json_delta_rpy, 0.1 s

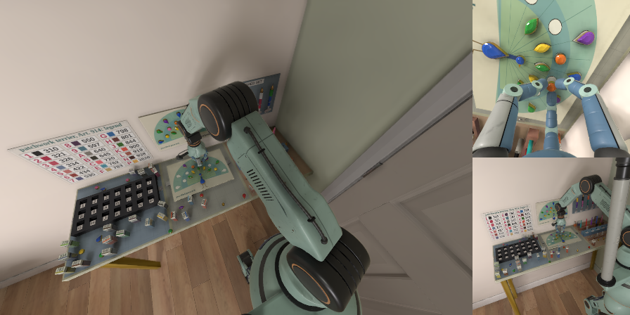R 554 154 839, 0 0 -100, 98 -22 0, 15, tips 0 -15 147, 13 8 147, -13 8 146. Base. Camera 38 180 1532, 54 -25 -81, -42 -91 0

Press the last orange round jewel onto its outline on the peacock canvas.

{"arm": {"position": {"x": 0.0, "y": 0.0, "z": -3.6}, "grip": 0.00}}
